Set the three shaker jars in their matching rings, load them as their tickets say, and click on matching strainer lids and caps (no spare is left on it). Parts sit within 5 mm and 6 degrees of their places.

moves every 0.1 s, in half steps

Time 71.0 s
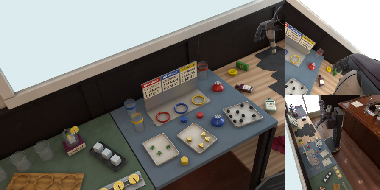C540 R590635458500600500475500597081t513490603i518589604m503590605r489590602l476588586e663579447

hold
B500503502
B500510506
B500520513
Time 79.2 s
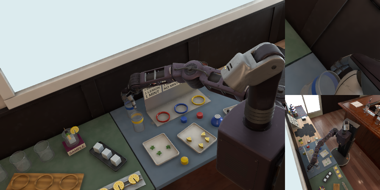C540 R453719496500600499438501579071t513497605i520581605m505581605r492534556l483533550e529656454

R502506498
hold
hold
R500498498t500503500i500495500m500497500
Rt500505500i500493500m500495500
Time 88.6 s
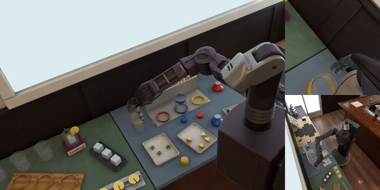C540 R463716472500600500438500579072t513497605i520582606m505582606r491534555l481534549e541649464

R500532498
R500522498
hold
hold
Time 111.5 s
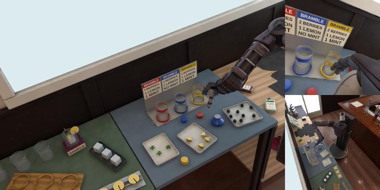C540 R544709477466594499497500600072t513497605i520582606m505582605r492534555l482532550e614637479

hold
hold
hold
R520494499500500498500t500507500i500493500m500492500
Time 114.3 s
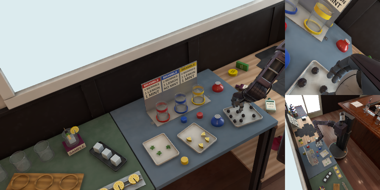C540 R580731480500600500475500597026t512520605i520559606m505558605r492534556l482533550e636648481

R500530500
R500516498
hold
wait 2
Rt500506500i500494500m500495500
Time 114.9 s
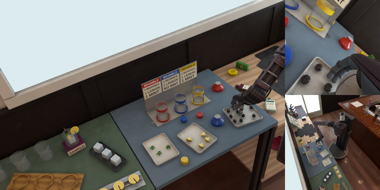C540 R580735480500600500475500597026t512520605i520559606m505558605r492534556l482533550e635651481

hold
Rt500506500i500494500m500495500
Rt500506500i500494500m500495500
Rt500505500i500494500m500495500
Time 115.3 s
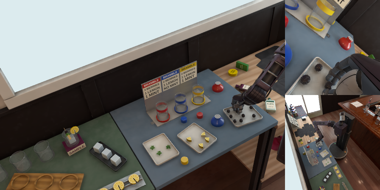C540 R580735480500600500475500597013t513527605i520552606m505552605r492534556l482533550e635651481

Rt500506500i500494500m500495500
Rt500501499i500499499m500494499
Rt501506498i499496499m500498499r500500499l501500499
Rt501507498r500500498l501500498
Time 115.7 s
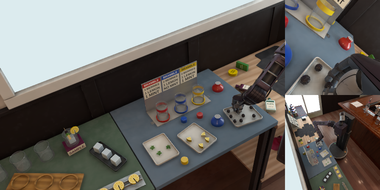C540 R580735480500600500475500597009t513527605i520549606m505548606r492534556l482533550e635651481

Rm500500499r500500497
Rt500506498l500500498
Ri499496498l500500498
hold
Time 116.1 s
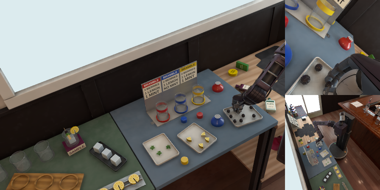C540 R580735480500600500475500597008t513529605i520549606m505550605r492534553l482533548e635651481

hold
hold
R500476498
R496452498
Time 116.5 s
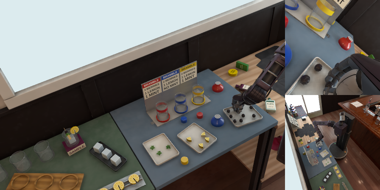C540 R580735480500600500475500597008t512529604i520549606m505550605r492534553l482533547e635650481

R482426499500498500500
R464414500500494500500t500505499m500498499r500501499
R438416500500490500500
R416428501500488500500
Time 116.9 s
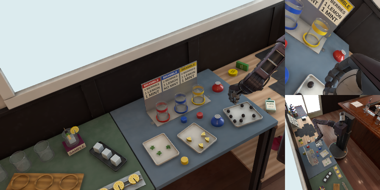C540 R573718480500600500472500596008t512529605i520549606m505549605r492534552l482533547e635640481

R400442502500488500500e428456494
R392452503500486500500e419462491
R390460501502486500500e417472487
R392468501502486500500e423482485
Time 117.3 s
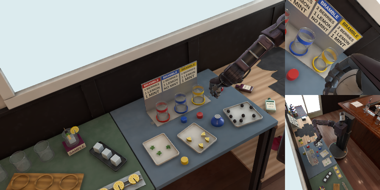C540 R554708482500600500464500593008t512529605i520549606m505549605r492535552l482533547e618633479

R390472503500486502500e423490481
R388476503500488502500
R386480503500488502500
R386484501500486500500
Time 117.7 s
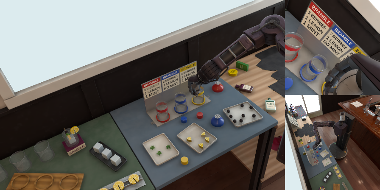C540 R528702483500600500454500589008t512529605i520549606m505549605r492535552l482533547e601632474

R386488501502486500500
R388492503502486502500
R386500503502488502500
R392510505502490502500
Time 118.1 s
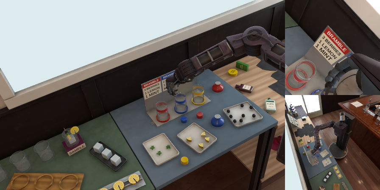C540 R504700484501600500446501584008t512529605i520549605m505549605r492535552l482533547e583637466

R420536501
R454558501
R482562501
R496548502
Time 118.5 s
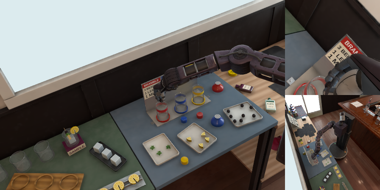C540 R492709484500600500444500583008t512529605i520549605m505549605r492535552l482533547e571649457

R500526500
R502508500500500500500
hold
hold
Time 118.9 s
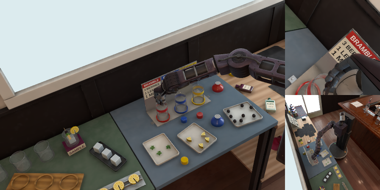C540 R492714485500600500444500583008t512529605i520549605m505549605r492535552l482533547e571651457

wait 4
R502500498
hold
hold
hold
Rt501503500i500499500m500499500
Rt499500500i500499500m500499500
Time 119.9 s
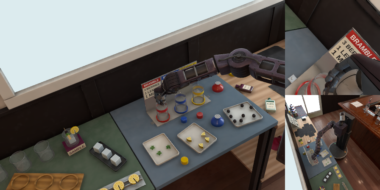C540 R492714485500600500444500583008t512528605i520549606m505549605r492535552l482533547e571651457

Rt500498500i500502500m500502500
Rt500496500i500504500m500504500
Rt500492499i500510499m500510499r500500501l500500501
Rm500508500r500500502
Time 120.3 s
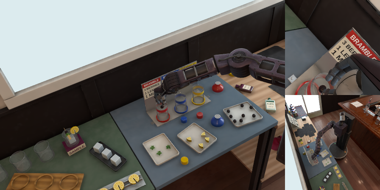C540 R492714485500600500444500583017t512524605i520554606m505554605r492534552l482533547e571651457

Ri500505500m500505500
Rt501499500r500500502l500500501
Rl500500501
Rl500500501
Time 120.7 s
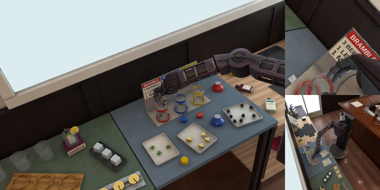C540 R492714485500600500444500583026t513520604i520559606m505559605r492534554l482533548e571651457

R500486498r500499501l500500501
R500466498
R518454507
R547458523500498500500
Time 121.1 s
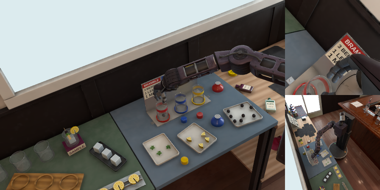C540 R493708485500600500444500583026t513520604i520559606m505559605r492533555l482533549e573647459

R576470533500494500500
R596482528500490500500
R605490516500490500500
R607496506500490500500
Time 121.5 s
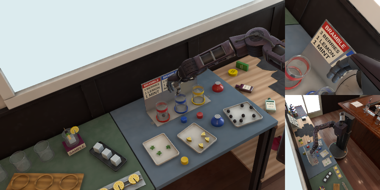C540 R512704491500600501439499579026t513520604i520559606m505559605r492533555l482533549e592639472

R606502500500490498500
R610508497498490498500e600480532
R608510493498490498500e602488526
R607514487500488498500e601498520
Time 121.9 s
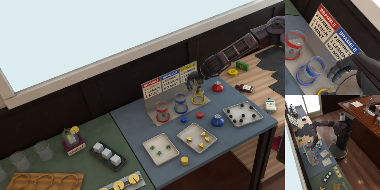C540 R532705491499600500434499575026t513520604i520559606m505559605r492533555l482533549e613635479

R607518483500490498500e607510516
R605520482500490500500e609526509
R603524478500490500500e612536503
R599528474498490498500e612542495
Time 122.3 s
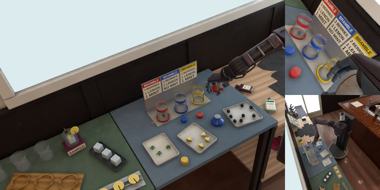C540 R557709487499600501428499569026t513520604i520559606m505559605r492533555l482533549e636640480

R596534470498490498500e605548486
R594540466500490498500e603552478
R586546463500492500500e589548475
R576552459
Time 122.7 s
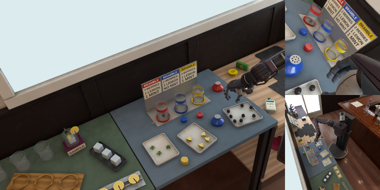C540 R574716481500600500424500565026t513520604i520559606m505559605r492533555l482533549e657650476

R558552458
R536546464e527534484
R519532477500500498500e512522493
Re504512496
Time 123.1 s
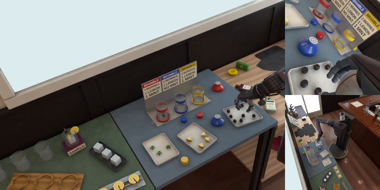C540 R585726473499600500423500564026t513520604i520559606m505559605r492533555l482533549e664656473

hold
R498500498
R498500498
R498510498
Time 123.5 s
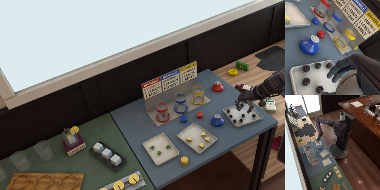C540 R585727472500600500423500564026t513520604i520559606m505559605r492533555l482533549e664656472

R498530498
R498540496
R500536498
R500522498
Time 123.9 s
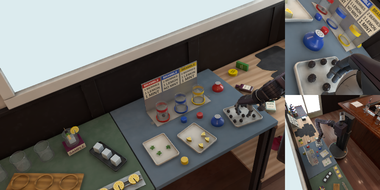C540 R585734472500600500423500564026t513520604i520559606m505559605r492533555l482533549e661659473

R500510498
hold
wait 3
R498500500
hold
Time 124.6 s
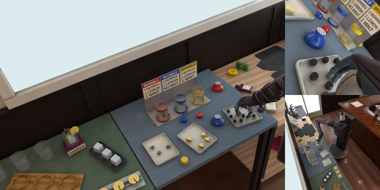C540 R585736472500600500423500564026t513520604i520559606m505559605r492533555l482533549e661660473

hold
R498498498
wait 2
Rt500505500i500494500m500496500
hold
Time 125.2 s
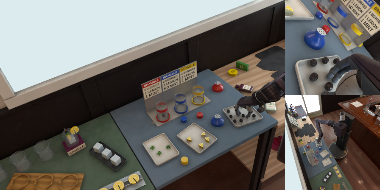C540 R585735472500600500423500564021t513522604i520556606m505557605r492533555l482533549e661660474

Rt500505500i500494500m500495500
Rt500504500i500494500m500495500
Rt500504500i500494500m500495500
Rt500504500i500493500m500495500
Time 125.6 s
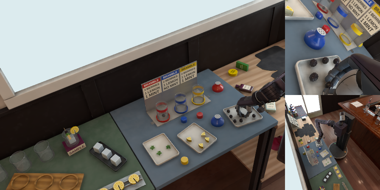C540 R585735472500600500423500564011t513527605i520550606m505552605r492533555l482533549e661660474

Rt500504500i500493499m500495500
Rt500501500i499497499m500499500
Rt500505498i499498499m500499499r500500499
Rr500500498l501500499
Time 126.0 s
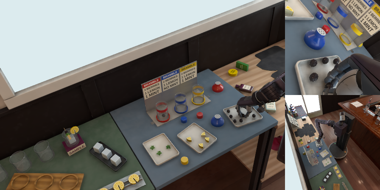C540 R585735472500600500423500564008t512527605i520547606m505550605r492533555l482533549e661660474

Rt501507498i499497499m500498499l501500498
Ri499496499m500497499r500500498
hold
hold
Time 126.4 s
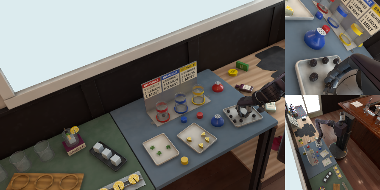C540 R585735472500600500423500564007t512528604i520547606m506549605r492533553l483533548e661660474

R500478500
R498454500t501505499r500501499l500500499
R484430501
R466418502
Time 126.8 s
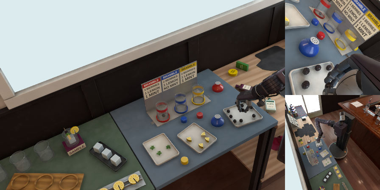C540 R584727473500600500423500564008t512528605i520547606m506549605r492534552l482533547e663657473

R442420506
R422432507
R408446510e412470531
R400454510e403468526
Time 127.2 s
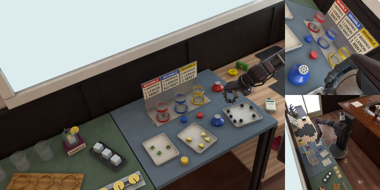C540 R567711475500600500423500564008t512528605i520547606m506549605r492534552l482533547e650651478

R398460510
R396466510
R396472510
R394476508
